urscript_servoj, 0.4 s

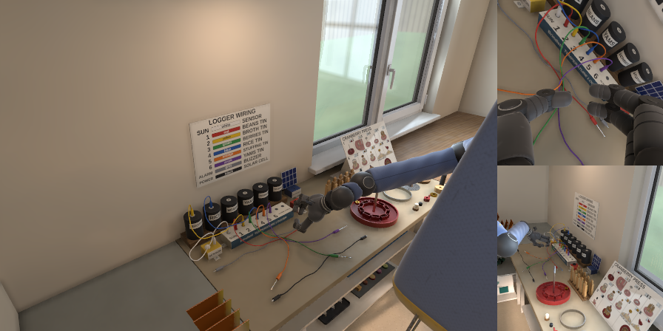R joints 46 42 -82 119 -16 -67 140, 717 -48 145, 71 17 -69, 61 -63 47, 23, tips 0 -23 158, 15 22 160, -15 22 160. Torso joints 907. Base. Camera -91 650 937, 76 -45 -46, -52 -85 -3
servoj([0.8034, 0.7318, -1.4387, 2.0759, -0.2720, -1.1669, 2.4369])
rq_move(217)
set_thumb([0.000, -0.023, 0.158])
set_index([0.015, 0.022, 0.160])
set_middle([-0.015, 0.022, 0.160])
set_torso([0.907])
set_base([0.000, 0.000, 0.0000])

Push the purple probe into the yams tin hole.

servoj([0.7863, 0.7284, -1.2397, 2.0579, -0.9454, -1.0739, 2.6564])
set_base([0.000, 0.000, 0.0002])
